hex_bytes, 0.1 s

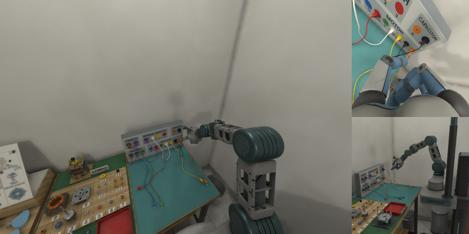R 88 565 662, -32 71 62, 89 0 46, 21, tips 0 -22 158, -23 0 94, 0 18 157, 17 0 122. Base. Camera 762, 0 51 86, 100 0 0

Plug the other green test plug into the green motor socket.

7E679D79D8937C5749DF3800800800800800800800800800800800800800800800
